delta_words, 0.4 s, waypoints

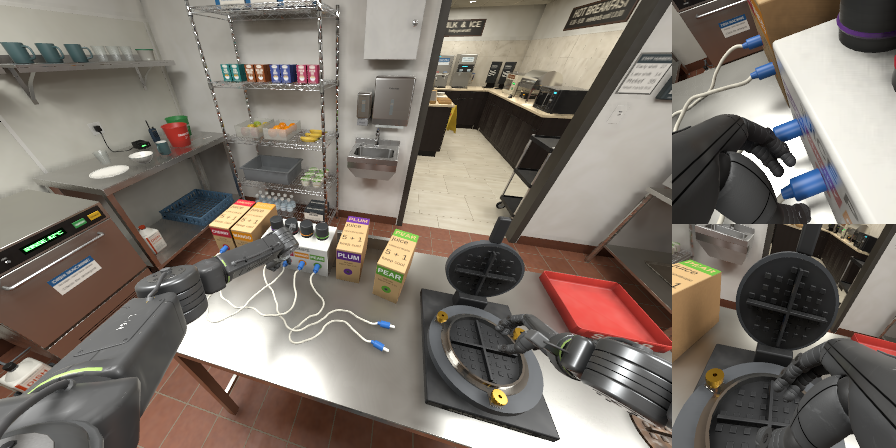R 353 479 231, -32 92 22, 56 0 83, 32, tips 13 17 104, 19 62 106, 5 62 105, -8 34 55, -17 33 50. L -195 615 572, 29 90 33, 96 -25 -15, 33, tips 12 -17 104, 21 -62 105, 5 -62 105, -8 -34 51, -18 -33 46. Base. Camera 683, 0 60 80, 100 0 0

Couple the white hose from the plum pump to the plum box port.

R right 0t499499500m500500500r500500500l500500500 L right 1 up 52 near 29 cw 4 open 1t501501500i500500500m500500500r500500503l500500501
